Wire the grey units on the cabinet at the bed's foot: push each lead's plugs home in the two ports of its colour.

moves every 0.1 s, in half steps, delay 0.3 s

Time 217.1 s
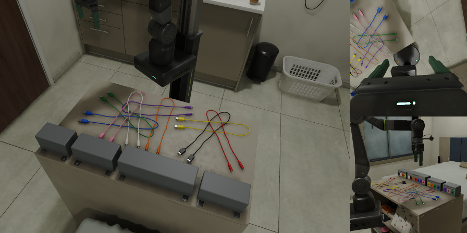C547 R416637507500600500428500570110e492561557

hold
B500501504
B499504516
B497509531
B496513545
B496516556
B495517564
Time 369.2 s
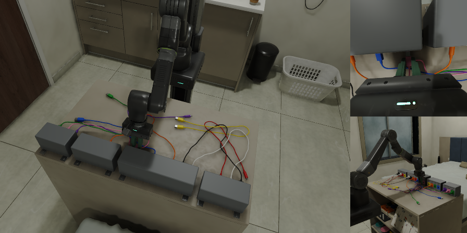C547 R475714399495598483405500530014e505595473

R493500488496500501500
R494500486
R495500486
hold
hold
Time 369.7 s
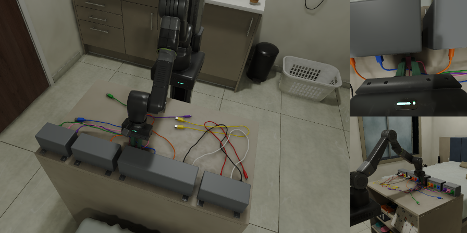C547 R474715398494598482405500530014e505596472

R493500481
R488500468
R487500465
hold
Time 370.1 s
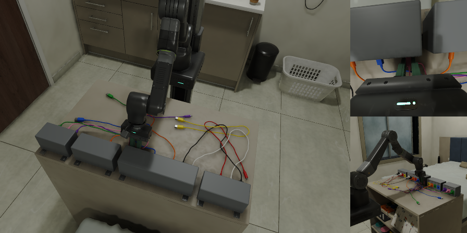C547 R474715396494598482405500530014e505597472

hold
R495502486
R497502497
R501502504
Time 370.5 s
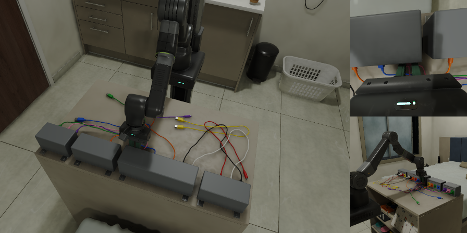C547 R473714394495598483405500530014e504599470

R499500502
R497500495
hold
hold
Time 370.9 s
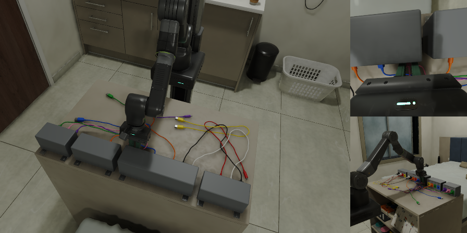C547 R473715394494598482405500530014e504598471

hold
R498500499498500499511
R499500502
hold
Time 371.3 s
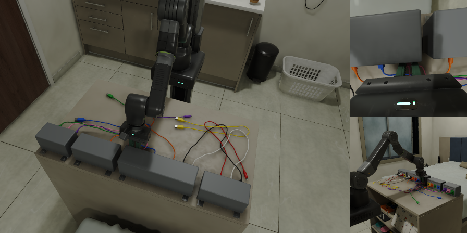C547 R473715394494598482405500530014e504599470

hold
hold
hold
hold
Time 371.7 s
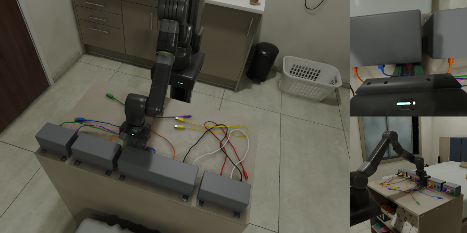C547 R473715394495598482405501530025e504598471

hold
R506478516500502500500
R518458534500508500500
R543462549500524500500
R565480559502540501504
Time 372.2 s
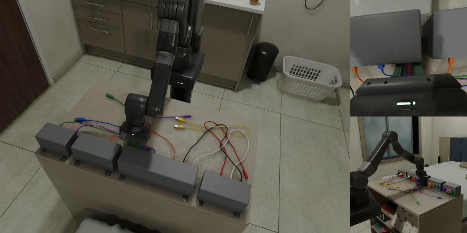C547 R473714394495598482405501530025e504598471

R576492562502554501500
R578496563500564500500
R577498561501566498500
R573498558501568498500
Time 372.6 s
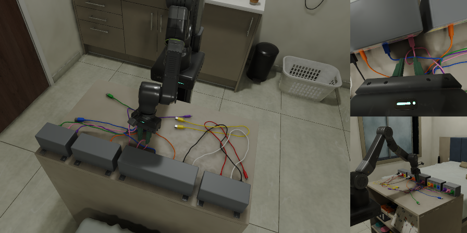C547 R484708405490598484414500551025e510589479

R570500556502568499500
R571500559502568499500
R576502562501566498500
R576504562501560498500
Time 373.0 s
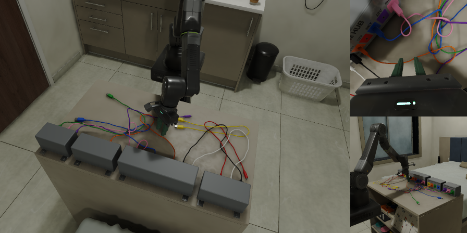C547 R501708418484598491450500587029e521583485

R564508553501548498500
R549510542500532500500
R530508527500518500500
R515504514501508498500
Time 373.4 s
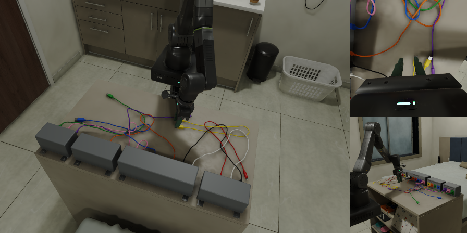C547 R517709431482598499495500600029e530580490

R504502507
hold
hold
hold
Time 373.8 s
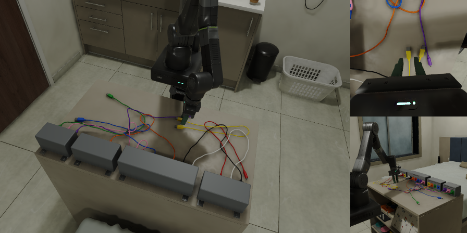C547 R523710436483598502507500600029e534580492

hold
R496518501498502499500
R494536500
R494538500
R494532500
R493526502
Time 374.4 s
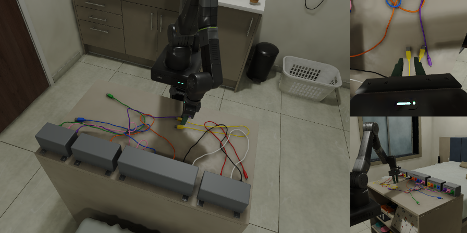C547 R523712436483599501508500600029e534581491

R495520503
R497514503
R497512503
hold
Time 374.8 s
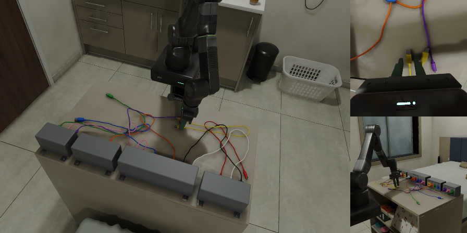C547 R521720436483599501508500600029e535585485

hold
R499498502500500500471
hold
hold
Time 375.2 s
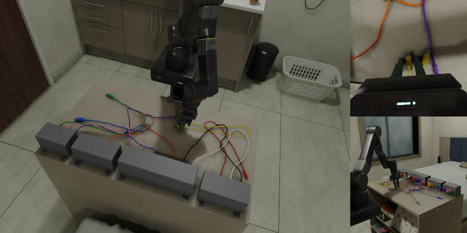C547 R521723436483599501508500600029e535586483

hold
hold
hold
hold
hold
